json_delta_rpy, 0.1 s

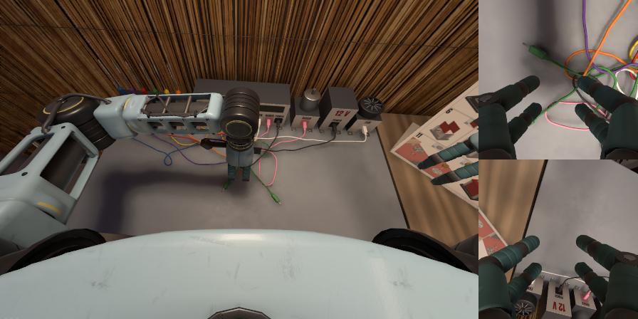R 260 -423 213, 0 0 -100, -30 96 0, 40, tips 18 -28 131, 19 28 131, -19 28 131, -19 -29 131. L 325 -4 84, 0 0 -100, 100 -8 0, 41, tips 18 29 131, 19 -28 131, -19 -28 131, -19 29 131. Base. Head 0 63. Camera 115 -2 542, 45 0 -89, 0 -100 0

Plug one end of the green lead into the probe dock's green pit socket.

{"right": {"position": {"x": 0.0, "y": 0.3, "z": 0.1}}, "left": {"position": {"x": -7.5, "y": -13.6, "z": -3.0}, "rotation": {"roll": -0.1, "pitch": 0.0, "yaw": -8.0}}}
